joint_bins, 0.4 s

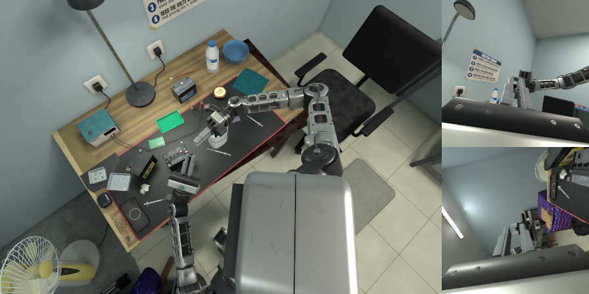R joints 50 61 -73 103 -11 44 -19, 413 -92 271, 8 100 -3, 3 -3 -100, 20. L joints 6 21 -38 102 -21 36 -132, 392 -29 270, 35 -79 50, -91 -41 0, 10. Torso joints 445. Base. Camera 159 77 1019, 22 -26 -94, -77 -64 0

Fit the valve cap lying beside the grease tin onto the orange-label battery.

140 144 122 138 93 132 122 45 168 159 102 115 113 120 164 18 128 128 128 128
